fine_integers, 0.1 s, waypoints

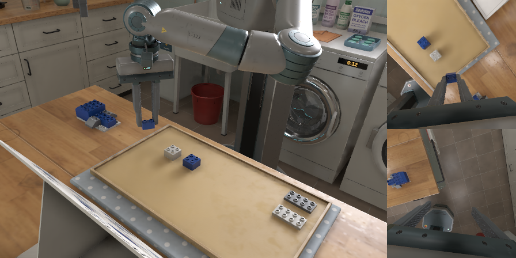R 655 -150 1113, 0 0 -100, 0 -100 0, 128. L 608 395 950, 0 0 -100, 99 -12 0, 31. Base. Camera 848 1099 1390, -40 -75 -53, -89 45 4
65469,-14998,111337,-31400,4,-15,12800,60841,39545,95006,-23543,-20769,35,3062,0,0,0

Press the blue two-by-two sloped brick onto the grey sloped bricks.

65443,-15038,111356,-31420,5,11,12800,62021,36992,95372,-27071,-15894,49,1764,-37,-17,-4
